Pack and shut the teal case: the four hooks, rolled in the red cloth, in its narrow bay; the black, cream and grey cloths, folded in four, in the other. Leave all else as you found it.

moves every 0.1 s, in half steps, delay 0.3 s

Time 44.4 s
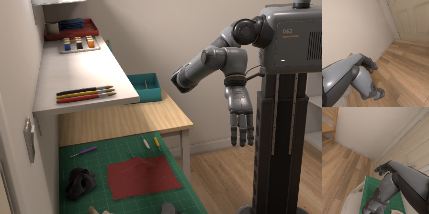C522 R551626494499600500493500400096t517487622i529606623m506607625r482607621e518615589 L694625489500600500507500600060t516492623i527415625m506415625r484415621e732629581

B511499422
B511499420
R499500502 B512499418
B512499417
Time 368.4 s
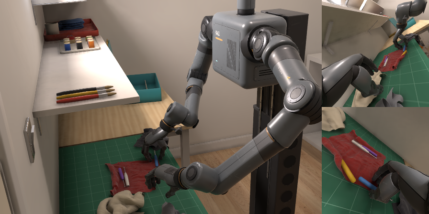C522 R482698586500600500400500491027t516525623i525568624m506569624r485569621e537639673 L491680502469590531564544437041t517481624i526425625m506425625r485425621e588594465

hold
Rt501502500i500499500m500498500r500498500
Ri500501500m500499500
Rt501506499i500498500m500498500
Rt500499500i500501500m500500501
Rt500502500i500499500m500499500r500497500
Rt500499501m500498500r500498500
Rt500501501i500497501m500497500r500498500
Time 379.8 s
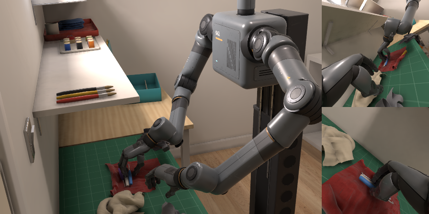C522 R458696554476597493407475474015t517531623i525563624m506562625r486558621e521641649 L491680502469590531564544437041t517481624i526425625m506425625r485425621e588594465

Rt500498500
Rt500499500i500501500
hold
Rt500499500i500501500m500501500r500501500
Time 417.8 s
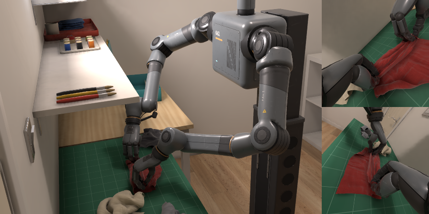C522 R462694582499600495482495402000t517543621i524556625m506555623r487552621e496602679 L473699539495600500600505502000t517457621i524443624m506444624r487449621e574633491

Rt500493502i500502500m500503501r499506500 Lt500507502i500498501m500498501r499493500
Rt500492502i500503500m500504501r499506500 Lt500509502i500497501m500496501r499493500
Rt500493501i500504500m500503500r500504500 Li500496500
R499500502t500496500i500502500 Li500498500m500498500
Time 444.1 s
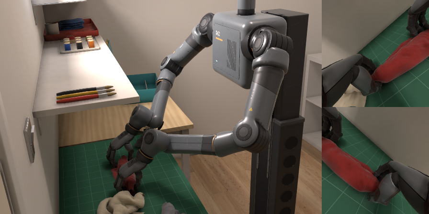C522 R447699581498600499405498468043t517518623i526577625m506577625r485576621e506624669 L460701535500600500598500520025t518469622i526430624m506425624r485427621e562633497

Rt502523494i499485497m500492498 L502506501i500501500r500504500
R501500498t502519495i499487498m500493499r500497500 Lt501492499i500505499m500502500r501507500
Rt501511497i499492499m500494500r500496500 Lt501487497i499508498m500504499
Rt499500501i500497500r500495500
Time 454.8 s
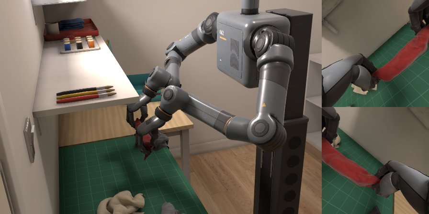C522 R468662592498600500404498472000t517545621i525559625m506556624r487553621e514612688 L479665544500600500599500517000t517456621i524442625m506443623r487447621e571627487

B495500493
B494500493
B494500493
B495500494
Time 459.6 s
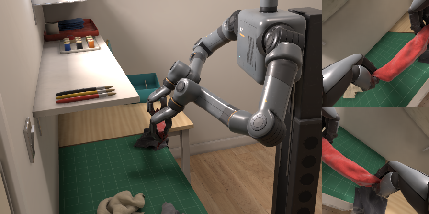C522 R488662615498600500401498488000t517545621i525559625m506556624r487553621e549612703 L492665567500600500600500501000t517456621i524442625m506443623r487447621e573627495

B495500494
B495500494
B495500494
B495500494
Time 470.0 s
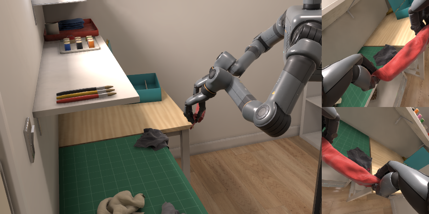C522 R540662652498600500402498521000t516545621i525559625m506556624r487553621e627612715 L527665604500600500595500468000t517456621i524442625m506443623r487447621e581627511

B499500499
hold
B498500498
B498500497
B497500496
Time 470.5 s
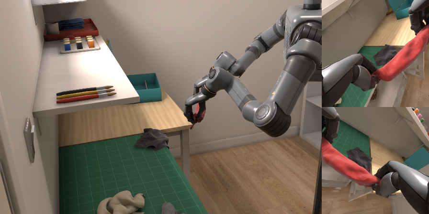C522 R540662652498600500402498521000t516545621i525559625m506556624r487553621e627612715 L528665605500600500595500468000t517456621i524442625m506443623r487447621e581627511

B497500496
B497500496
B497500496
B496500496
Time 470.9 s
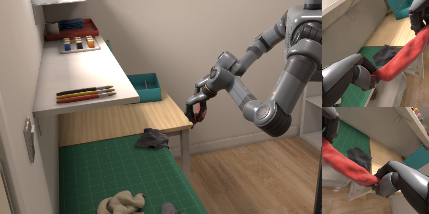C522 R542662652498600500402498522000t516545621i525559625m506556624r487553621e629612715 L529665605500600500595500467000t517456621i524442625m506443623r487447621e581627511

B496500495
B496500495
B496500494
B495500494
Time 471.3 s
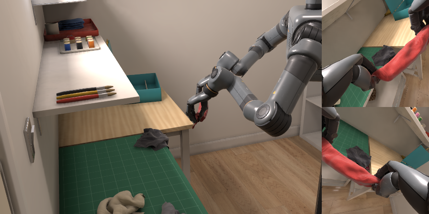C522 R544662653498600500403498523000t516545621i525559625m506556624r487553621e632612714 L530665606500600500594500466000t517456621i524442625m506443623r487447621e582627512

B495500494
B495500495
B495500494
B495500494
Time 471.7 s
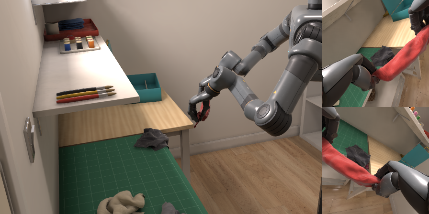C522 R547662655498600500403498524000t516545621i525559625m506556624r487553621e636612714 L532665608500600500594500465000t517456621i524442625m506443623r487447621e582627513

B495500493
B494500494
B494500494
B495500494
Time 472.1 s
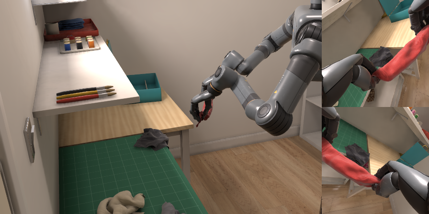C522 R550662656498600500404498526000t516545621i525559625m506556624r487553621e640612714 L535665609500600500593500463000t517456621i524442625m506443623r487447621e583627513

B495500493
B495500493
B495500494
B495500495
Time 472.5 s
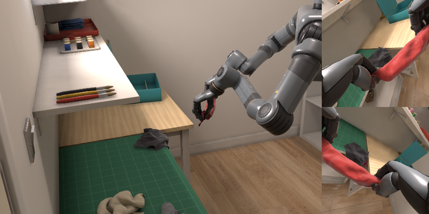C522 R554662657498600500404498528000t516545621i525559625m506556624r487553621e645612714 L537665611500600500592500461000t517456621i524442625m506443623r487447621e584627514

B495500495
B496500494
B496500494
B496500495
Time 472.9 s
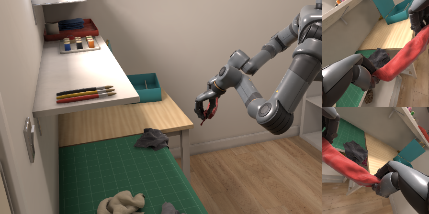C522 R557662659498600500405498530000t516545621i525559625m506556624r487553621e649612713 L540665613500600500591500460000t517456621i524442625m506443623r487447621e584627515

B496500496
B496500496
B497500496
B497500497
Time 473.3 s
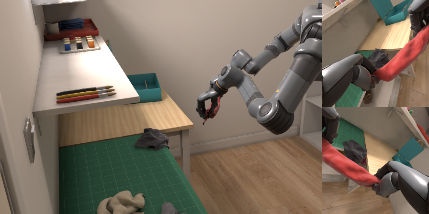C522 R560662660498600501405498531000t516545621i525559625m506556624r487553621e653612713 L542665614500600500591500458000t517456621i524442625m506443623r487447621e585627515

B498500497
B498500498
B498500498
hold
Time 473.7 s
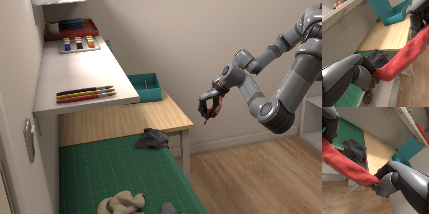C522 R562662660498600501405498533000t516545621i525559625m506556624r487553621e656612712 L544665615500600500590500457000t517456621i524442625m506443623r487447621e585627516

B499500499
hold
B499500499
B497500496
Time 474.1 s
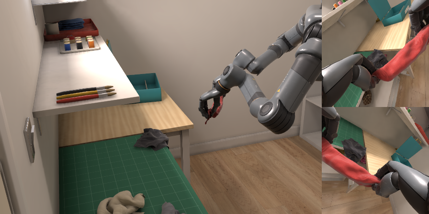C522 R563662661498600501406498533000t516545621i525559625m506556624r487553621e657612712 L545665615500600500590500456000t517456621i524442625m506443623r487447621e586627516

B495500494
hold
hold
hold
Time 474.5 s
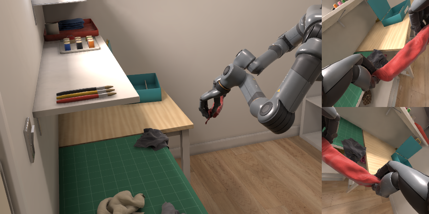C522 R564662661498600501406498534000t516545621i525559625m506556624r487553621e658612712 L545665616500600500590500456000t517456621i524442625m506443623r487447621e586627516

hold
hold
hold
hold
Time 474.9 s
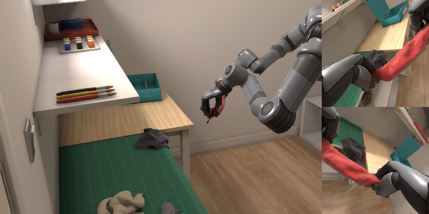C522 R566662662498600501406498534000t516545621i525559625m506556624r487553621e660612712 L546665617500600500589500455000t517456621i524442625m506443623r487447621e586627516

hold
hold
hold
hold
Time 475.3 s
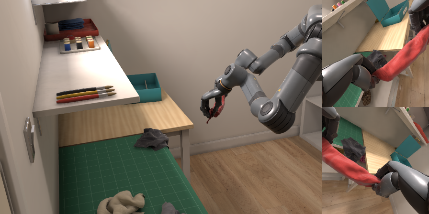C522 R565662662498600501406498534000t516545621i525559625m506556624r487553621e660612712 L546665616500600500589500455000t517456621i524442625m506443623r487447621e586627516

B500500499
B500500498
B500500497
B501500497
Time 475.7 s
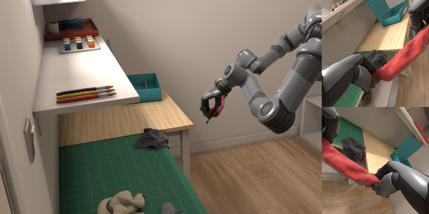C522 R565662662498600501406498534000t516545621i525559625m506556624r487553621e660612712 L546665616500600500589500455000t517456621i524442625m506443623r487447621e586627516

B501500496
B501500495
B500500495
B500500495
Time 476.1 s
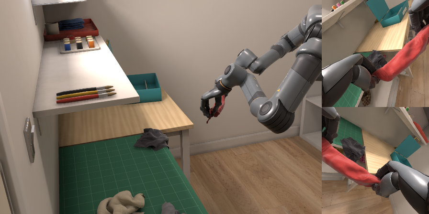C522 R566662662498600501406498535000t516545621i525559625m506556624r487553621e660612712 L546665617500600500589500455000t517456621i524442625m506443623r487447621e586627517

B501500495
B501500494
B501500493
B501500493
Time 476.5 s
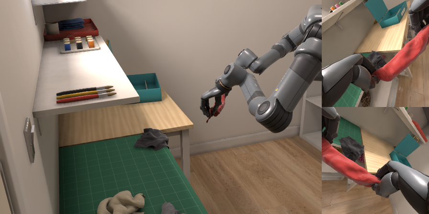C522 R567662664498600501407498536000t516545621i525559625m506556624r487553621e662612712 L546665619500600500588500453000t517456621i524442625m506443623r487447621e584627518

B501500493
B501500493
B501500492
B501500492
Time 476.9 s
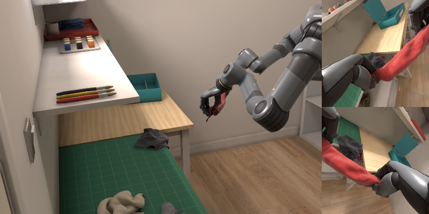C522 R567662666498600501408498538000t516545621i525559625m506556624r487553621e664612712 L547665622500600500587500452000t517456621i524442625m506443623r487447621e582627520

B501500491
B502500491
B502500491
B501500492
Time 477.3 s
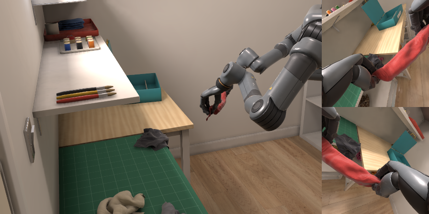C522 R569662669498600501409498540000t516545621i525559625m506556624r487553621e666612712 L547665625500600500586500449000t517456621i524442625m506443623r487447621e580627522

B501500492
B501500491
B501500491
B501500491
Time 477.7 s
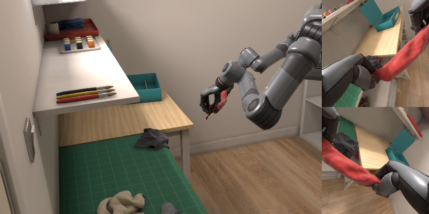C522 R570662672498600501410498543000t516545621i525559625m506556624r487553621e669612713 L547665628500600500585500447000t517456621i524442625m506443623r487447621e578627525

B502500492
B502500492
B501500492
B501500492
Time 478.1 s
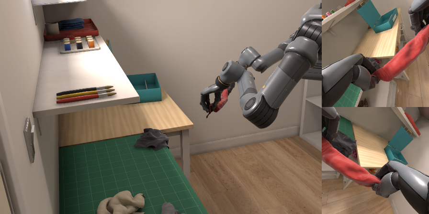C522 R572662674498600501411498545000t516545621i525559625m506556624r487553621e672612713 L548665632500600500583500445000t517456621i524442625m506443623r487447621e576627527

B501500492
B501500492
B501500493
B501500494
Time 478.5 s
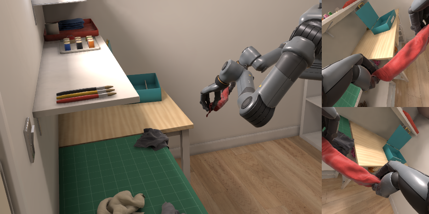C522 R574662677498600501412498547000t516545621i525559625m506556624r487553621e674612713 L548665635500600500582500443000t517456621i524442625m506443623r487447621e574627530

B501500494
B501500494
B501500495
B501500495
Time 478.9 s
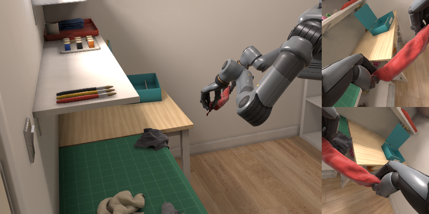C522 R575662679498600501413498549000t516545621i525559625m506556624r487553621e677612713 L549665638500600500581500441000t517456621i524442625m506443623r487447621e572627532

B500500496
B500500496
B500500497
hold
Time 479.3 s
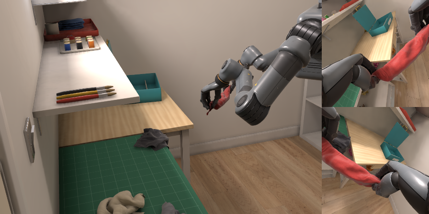C522 R576662681498600501414498551000t516545621i525559625m506556624r487553621e678612713 L549665640500600500580500440000t517456621i524442625m506443623r487447621e571627534

B501500499
hold
hold
B500500500
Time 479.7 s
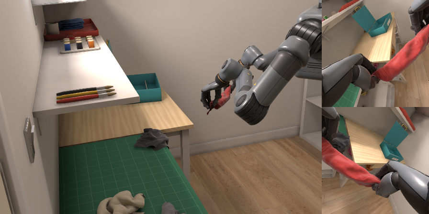C522 R577662681498600501414498551000t516545621i525559625m506556624r487553621e679612713 L550665641500600500579500439000t517456621i524442625m506443623r487447621e570627535

B500500499
hold
B500500498
B500500497
B500500496
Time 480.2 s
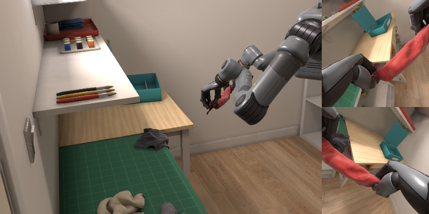C522 R577662682498600501414498552000t516545621i525559625m506556624r487553621e679612713 L550665641500600500579500439000t517456621i524442625m506443623r487447621e570627535

B501500495
B501500495
B501500495
B501500495
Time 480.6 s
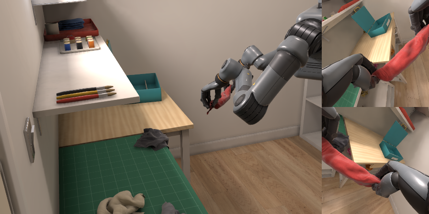C522 R578662682499600501415498552000t516545621i525559625m506556624r487553621e680612713 L550665642500600500579500438000t517456621i524442625m506443623r487447621e569627536

B501500494
B501500493
B501500493
B501500493
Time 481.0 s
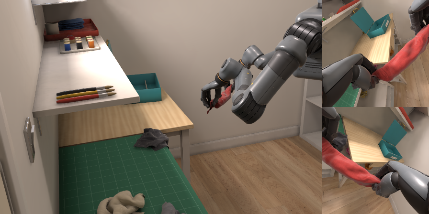C522 R579662684499600501416498553000t516545621i525559625m506556624r487553621e682612713 L550665644500600500578500437000t517456621i524442625m506443623r487447621e568627537

B501500493
B501500492
B501500491
B501500491
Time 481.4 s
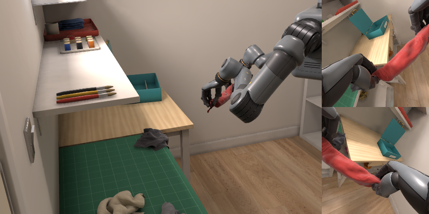C522 R580662686499600501417498555000t516545621i525559625m506556624r487553621e684612712 L551665646500600500577500436000t517456621i524442625m506443623r487447621e567627540

B501500492
B501500492
B501500491
B502500491
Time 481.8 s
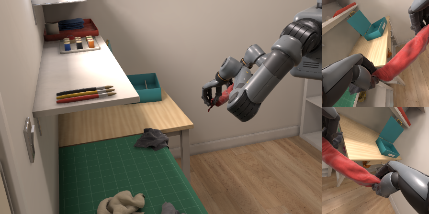C522 R582662688499600501418498557000t516545621i525559625m506556624r487553621e687612712 L552665649500600500575500434000t517456621i524442625m506443623r487447621e565627543

B502500491
B501500491
B501500491
B501500492
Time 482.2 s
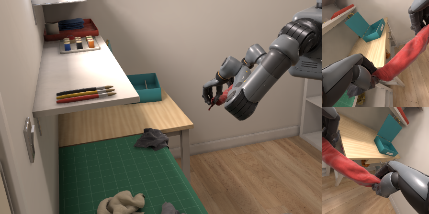C522 R584662690499600501420498560000t516545621i525559625m506556624r487553621e689612712 L553665653500600500573500432000t517456621i524442625m506443623r487447621e563627545

B501500492
B501500492
B501500492
B501500492
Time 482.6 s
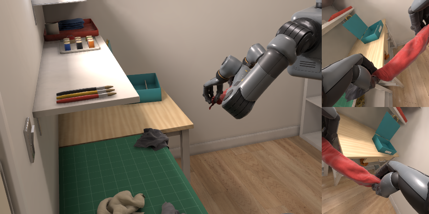C522 R587662693499600501421498562000t516545621i525559625m506556624r487553621e692612711 L554665656500600500571500430000t517456621i524442625m506443623r487447621e561627548

B501500492
B501500493
B501500494
B501500494
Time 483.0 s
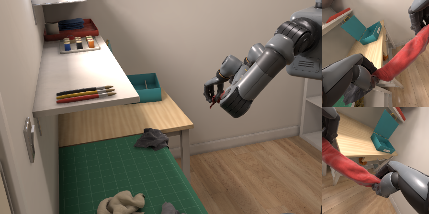C522 R589662695499600501423498564000t516545621i525559625m506556624r487553621e695612711 L556665659500600500569500428000t517456621i524442625m506443623r487447621e560627551

B501500494
B501500495
B501500496
B501500496
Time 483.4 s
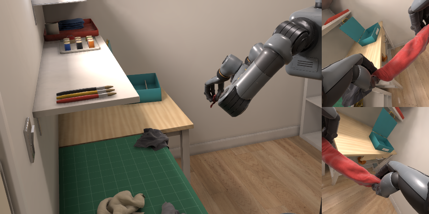C522 R590662697499600501424498565000t516545621i525559625m506556624r487553621e697612710 L557665661500600500568500427000t517456621i524442625m506443623r487447621e559627554

B501500496
B500500497
B500500498
B500500498
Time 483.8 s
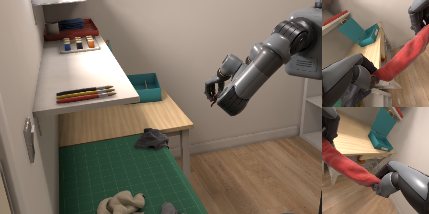C522 R591662698499600501425498566000t516545621i525559625m506556624r487553621e698612710 L557665663500600500567500426000t517456621i524442625m506443623r487447621e558627555

hold
hold
hold
B500500500
